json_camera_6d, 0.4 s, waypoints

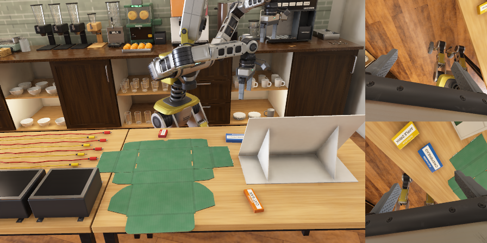R 286 -134 1242, 3 89 45, -47 41 -78, 110. L 467 -455 1483, 4 89 45, -72 34 -60, 110. Base. Camera 702, -4 -89 -46
{"right": {"position": [0.286, -0.134, 1.242], "rotation": [0.884, 0.186, -0.430, -0.467, 0.407, -0.785], "gripper": 0.110}, "left": {"position": [0.467, -0.455, 1.483], "rotation": [0.693, 0.301, -0.654, -0.719, 0.344, -0.604], "gripper": 0.110}, "base": [0.000, 0.000, 0.000]}

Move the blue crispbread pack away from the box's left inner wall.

{"right": {"position": [0.270, 0.014, 1.298], "rotation": [0.975, -0.107, -0.193, -0.124, 0.460, -0.879], "gripper": 0.110}, "left": {"position": [0.467, -0.455, 1.483], "rotation": [0.694, 0.302, -0.654, -0.719, 0.344, -0.604], "gripper": 0.110}, "base": [0.000, 0.000, 0.000]}
